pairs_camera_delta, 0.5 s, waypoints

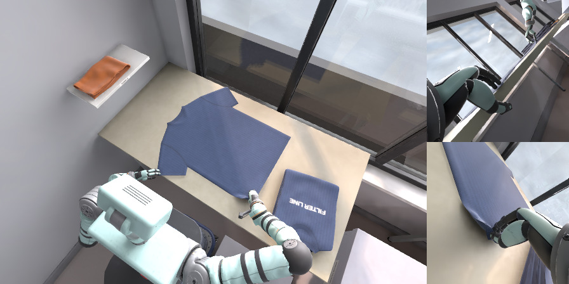R 193 295 1104, 3 42 91, 4 -91 42, 0, tips 16 37 102, 18 49 105, 8 47 105. L -326 190 1217, 69 12 71, -65 53 54, 44, tips 12 -11 104, 18 -68 105, 3 -67 105. Base. Camera 1151, -3 -46 -89

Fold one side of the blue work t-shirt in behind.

R: position x=-3 y=+6 z=+0 rotation rx=-0.1 ry=+0.0 rz=+0.0 thumb thumb_x=+3 thumb_y=+30 thumb_z=-19 index index_x=-2 index_y=-25 index_z=-13 middle middle_x=-3 middle_y=-13 middle_z=-7 | L: position x=-4 y=+4 z=-2 rotation rx=+0.0 ry=+0.0 rz=+0.0 grip=-1 thumb thumb_x=+0 thumb_y=+0 thumb_z=+0 index index_x=+0 index_y=+1 index_z=+0 middle middle_x=+0 middle_y=+0 middle_z=+0 | base forward=+0 left=+0 turn_left=+0.0
